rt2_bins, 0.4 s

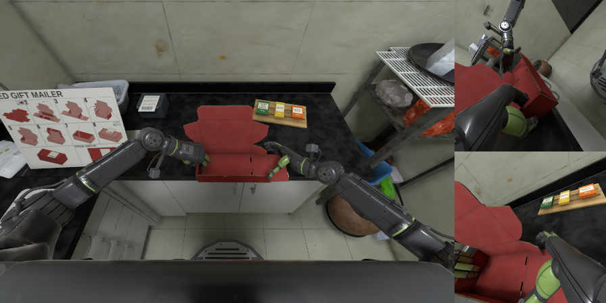R 441 -142 851, -1 87 -49, 98 -9 -19, 96, tips 15 -36 106, 22 130 107, 4 131 108, -12 131 104, -31 125 83. L 438 109 824, 19 -10 -98, 5 99 -9, 5, tips 16 -37 123, 23 -57 125, 6 -57 124, -10 -43 55, -22 -41 52. Base. Head 0 55. Camera 92 -1 1413, 57 0 -82, 0 -100 0

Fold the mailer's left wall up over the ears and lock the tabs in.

0 128 128 128 128 128 128 0 128 128 128 128 128 128 128 128 128 128 128 128 128 128 128 129 128 139 129 127 129 228 128 134 129 128 124 129 128 124 129 128 128 128 128 129 129 128 128 128 128 128
